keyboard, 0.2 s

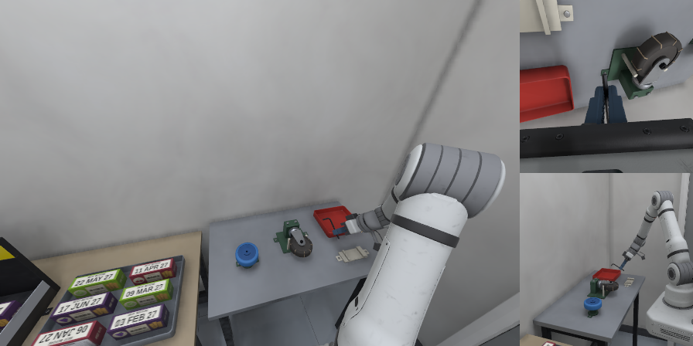R 330 599 505, -46 80 38, -86 -28 -43, 5. Camera 744, 0 52 86, 100 0 0

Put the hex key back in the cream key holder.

> d20 f4 s8 k8 e20 j5 x5
